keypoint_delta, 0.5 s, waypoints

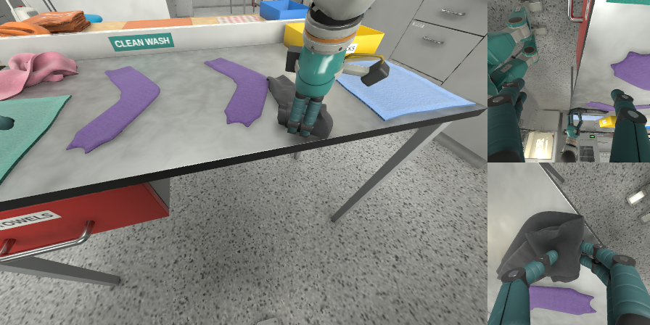R 120 205 289, 11 96 25, -38 27 -88, 32, tips 0 -25 145, 12 25 146, -12 24 147. L -297 130 107, 56 81 15, -26 0 97, 126, tips 0 75 145, 12 -74 147, -12 -74 147. Base. Head -15 50. Camera 1032, 0 77 64, 100 0 0

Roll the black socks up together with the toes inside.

R500500500494504486506496514t500509500i500491500m500491500 L500500500500499500500499500 B500500500 E500500
